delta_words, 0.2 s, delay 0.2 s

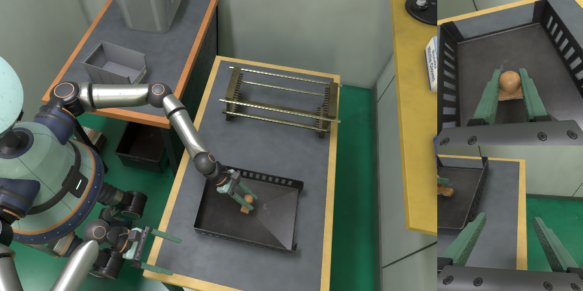R -137 973 219, 82 55 -15, -21 5 -98, 80. L 109 1059 420, 69 65 -31, -41 0 -91, 30. Camera 1886, 0 85 52, 100 0 0

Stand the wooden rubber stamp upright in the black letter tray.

R right 0 L right 2 down 16 near 2 tipaway 0 close 5
